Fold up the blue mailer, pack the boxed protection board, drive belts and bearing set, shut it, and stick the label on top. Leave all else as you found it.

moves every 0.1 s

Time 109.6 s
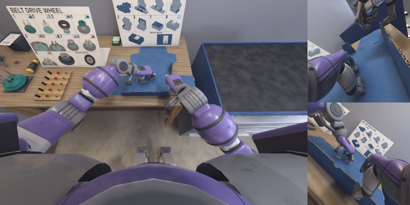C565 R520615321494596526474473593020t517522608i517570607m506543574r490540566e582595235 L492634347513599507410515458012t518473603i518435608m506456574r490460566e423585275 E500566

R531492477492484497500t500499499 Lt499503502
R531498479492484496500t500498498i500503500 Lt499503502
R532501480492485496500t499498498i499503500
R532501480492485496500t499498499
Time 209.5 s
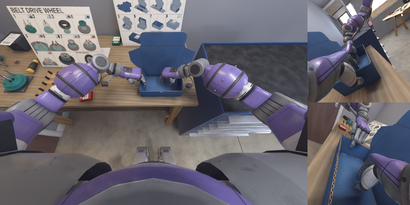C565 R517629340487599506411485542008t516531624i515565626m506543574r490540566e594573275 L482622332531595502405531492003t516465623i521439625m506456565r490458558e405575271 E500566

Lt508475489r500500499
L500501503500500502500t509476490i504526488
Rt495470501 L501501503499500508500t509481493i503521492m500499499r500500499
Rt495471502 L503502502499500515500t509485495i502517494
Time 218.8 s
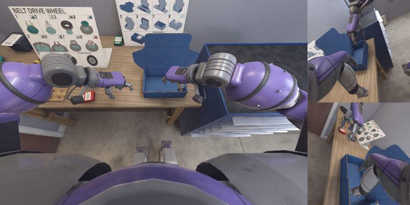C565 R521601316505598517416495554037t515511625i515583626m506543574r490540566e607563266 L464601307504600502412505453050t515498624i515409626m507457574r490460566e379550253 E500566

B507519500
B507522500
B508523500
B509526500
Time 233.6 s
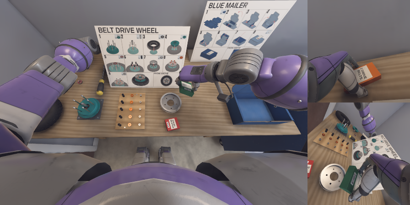C565 R534598315504598521409495541045t514497625i516567625m506545562r489543556e618548258 L428629398529595513526505404049t515496625i515409626m507456573r490460566e424561298 E500566

Lt500496500i500502500m499500500r500500499
Lt500491500i500507500m500500497r500500497
Lt501486499i501512500
Lt501486499i501512500m500500497r500500497
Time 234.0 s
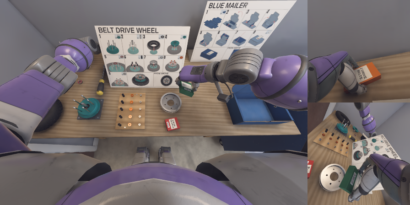C565 R534598315504598521409495541045t515497625i516567625m506545562r489543556e618548259 L428630398529595513526505404037t515488625i515417626m506456571r490460563e425561298 E500566

Lt501485498i501512498m500500497r500500497
Lt500486498i501514498m500500497
Lt500486498m500500497r500500497
Lt500486498i501514498m500500497r500499497
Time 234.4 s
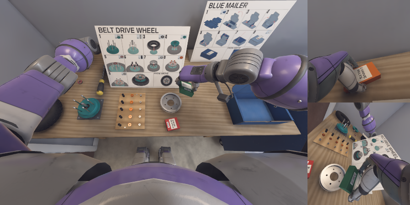C565 R534598315504598521409495541045t515497625i516567625m506545562r489543556e618548259 L428630398529595513526505404031t516484624i516420625m506456567r490460559e425561298 E500566

Lm500500497
Lm500500497r500499498
L498499500
L489495497501501495500m500499498r500499499
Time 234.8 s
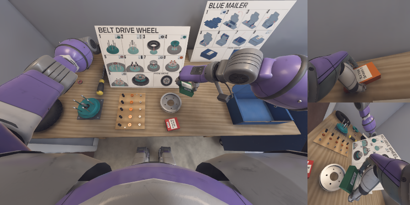C565 R534598315504598521409495541045t515497625i516567625m506545562r489543556e618548258 L428629397530595513526505404032t515484624i516420625m506456564r490458556e425561298 E500566

L478489492502503490500
L473480484502508491500
L475472477502513495500
L476467470501516499500
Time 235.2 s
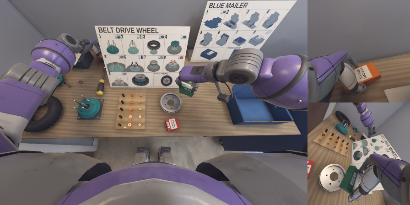C565 R534598315504598521409495541045t515497625i516567625m506545562r489543556e618548258 L417620390541591510513506401032t515484624i516420625m506455563r490458556e413561291 E500566

L479466467500517501500e458491472
L483466464500518501500e463488473
L488470460499518501500e468489472
L494476455498514501500e468489466
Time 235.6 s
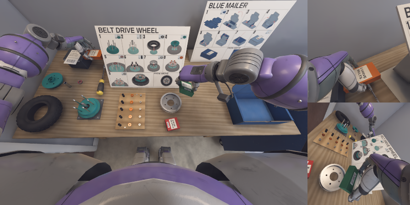C565 R534598315504598521409495541045t515497625i516567625m506545562r489543556e618548258 L410606373539592500487506401032t515484624i516420625m506455563r490458556e396557278 E500566

L502485451495510501500e468489461
L509490448495507501500e471487460
L513494448495506501500e475484461
L514493448495506501500e478478464
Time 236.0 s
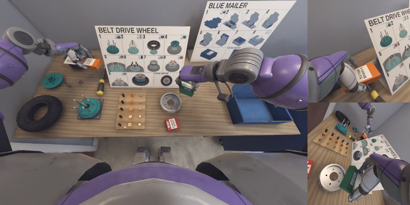C565 R534598315504598521409495541045t515497625i516567625m506545562r489543556e618548259 L414602351536593491477499403032t515484624i516420625m506455563r490458556e383551261 E500566

L516497448494506501500
L522496452495506501500
L530497456496506501500
L539498466499504500500
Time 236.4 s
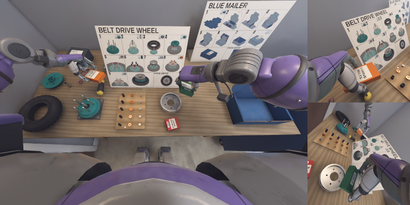C565 R534598315504598521409495541045t515497625i516567625m506545562r489543556e618548259 L425600331533593483469494405032t515484624i516420625m506455563r490458556e376541248 E500566

L546499475502502500500
L550500481504501500500t502485498r500499500
L553500484505501500500
L554500485504502500500
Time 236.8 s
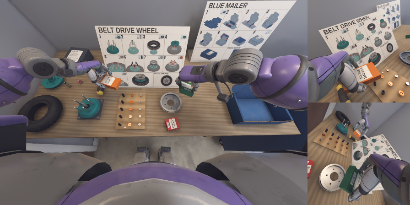C565 R534598315504598521409495541045t515497625i516567625m506545562r489543556e618548259 L447600322532594488467499405032t516484624i516420625m506455563r490457556e376542247 E500566

L552500485504502500500
L552500485504501500500
L548500487504501500500
L530499492503501500500
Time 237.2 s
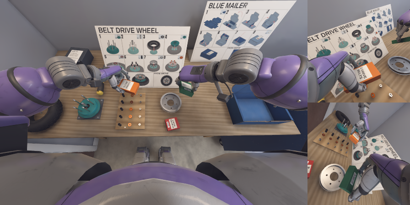C565 R534598315504598521409495541045t515497625i516567625m506545562r489543556e618548259 L468600317531595493465505406032t516484624i516420625m506455563r490457556e382555253 E500566

L510499497
L501500500
L500500500500500500500
hold
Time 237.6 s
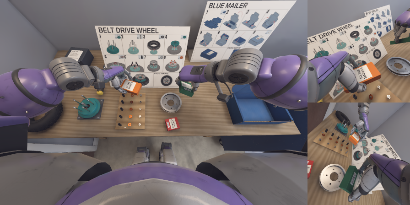C565 R534598315504598521409495541045t515497625i516567625m506545562r489543556e618548259 L469600316531595494465505406032t516484624i516420625m506455563r490457556e383558254 E500566

hold
hold
B498497500
B495491500
B492485500
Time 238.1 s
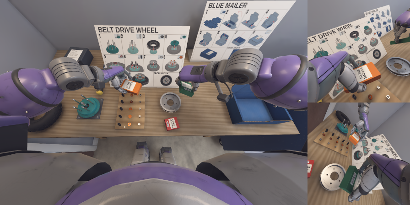C566 R534598315504598521409495541045t515497625i516567625m506545562r489543556e619548258 L469600316531595494465505406032t516484624i516420625m506455563r490457556e384558253 E500566

L502499499 B489480500
B486476500
B484472500
B482468500
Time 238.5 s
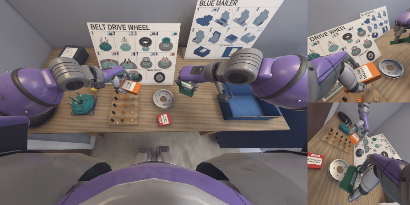C565 R534598315504598521409495541045t515497625i516567625m506545562r489543556e620548258 L469600316531595494465505406032t516484624i516420625m506455563r490457556e385558252 E500566

B481466500
B480465500
B480466500
B481466500
